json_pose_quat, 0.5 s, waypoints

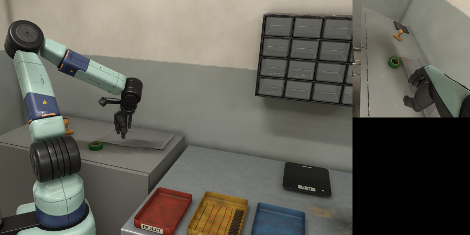R 297 297 101, 0 0 -100, 0 100 0, 36, tips 15 22 124, 21 72 125, 4 72 125, -12 72 122, -28 75 110. Camera -25 -921 624, 40 85 -34, 91 -42 2
{"arm": {"position": [0.297, 0.297, 0.101], "rotation": [0.002, -0.001, -1.000, 0.000], "gripper": 0.036, "thumb": [0.015, 0.022, 0.124], "index": [0.021, 0.072, 0.125], "middle": [0.004, 0.072, 0.125], "ring": [-0.012, 0.072, 0.122], "little": [-0.028, 0.075, 0.110]}}

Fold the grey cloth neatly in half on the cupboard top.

{"arm": {"position": [0.287, 0.248, 0.185], "rotation": [0.001, -0.091, -0.996, -0.001], "gripper": 0.069, "thumb": [0.015, 0.005, 0.124], "index": [0.021, 0.089, 0.125], "middle": [0.004, 0.089, 0.125], "ring": [-0.012, 0.090, 0.122], "little": [-0.028, 0.092, 0.109]}}
